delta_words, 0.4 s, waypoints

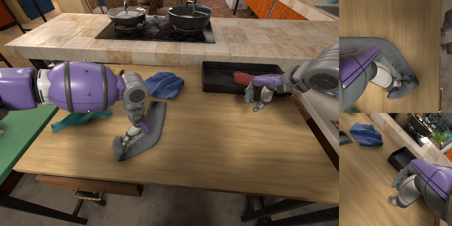R 277 352 350, 0 100 0, -20 0 98, 22, tips 15 28 124, 21 65 125, 4 65 125, -13 66 122. L -148 468 269, -63 70 -34, -61 -72 -33, 0, tips 14 -37 126, 22 -49 125, 4 -51 126, -13 -47 122. Base. Head 0 49. Camera 1305, 0 75 66, 100 0 0

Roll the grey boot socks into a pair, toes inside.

R right 0 open 1t500500500i500501500m500500500r500500500 L right 8 down 9 away 4 tipaway 0t503479493i498510496m500506497r500500500 B500500500
